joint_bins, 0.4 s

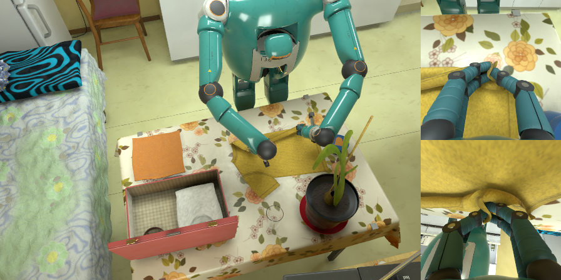R joints 69 29 -66 55 -84 105 -62, 412 -143 39, -61 4 -79, 13 -98 -15, 0, tips 0 -13 144, 12 -1 145, -12 0 145. L joints 70 20 -70 52 99 -108 -48, 371 86 34, -69 5 -72, 7 100 0, 0, tips 0 7 145, 12 -8 147, -12 -6 146. Torso joints 486. Base. Camera 1165 -416 1290, -55 6 -84, 18 98 -5

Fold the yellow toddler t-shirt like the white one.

128 128 128 128 128 128 128 0 128 128 128 128 128 128 128 128 128 128 127 128 127 128 128 127 55 128 169 144 128 91 139 128 92 139 128 128 128 128
